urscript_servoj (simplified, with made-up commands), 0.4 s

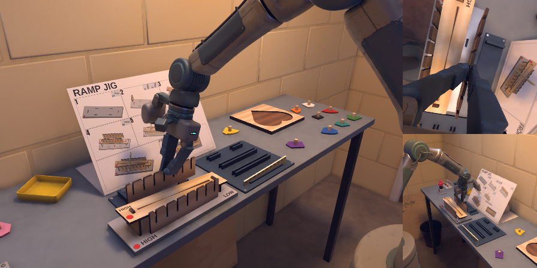R joints -3 33 97 23 47 86, 617 98 79, 7 29 -96, 99 -15 2, 5. Torso joints 153. Camera 117 582 505, 57 -71 -42, -78 -63 1
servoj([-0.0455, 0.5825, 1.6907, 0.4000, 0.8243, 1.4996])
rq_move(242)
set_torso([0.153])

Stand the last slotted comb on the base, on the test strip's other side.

servoj([-0.0430, 0.5820, 1.6962, 0.4020, 0.8324, 1.4890])
rq_move(255)
